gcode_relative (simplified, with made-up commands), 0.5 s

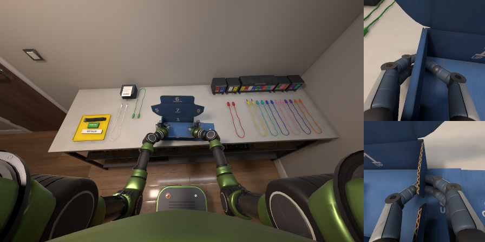R 590 -90 827, 73 13 -67, 12 -99 -6, 0, tips 0 -8 145, 12 8 147, -12 5 144. L 607 144 831, 82 9 -56, 7 -100 -5, 8, tips 0 10 143, 12 -15 147, -12 -15 147. Base. Head 0 58. Camera 101 0 1695, 53 0 -85, 0 -100 0

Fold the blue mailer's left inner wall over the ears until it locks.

T1 G91 G1 X0.8 Y-0.9 Z-1.9
T1 M100 (index) 0.0 -0.7 -1.4
T2 G91 G1 X-8.5 Y0.9 Z-13.4 A-1.6 B0.2 C-0.8 S0.4
T2 M100 (index) 0.0 -1.2 0.7
T2 M100 (middle) 0.0 -1.3 0.5
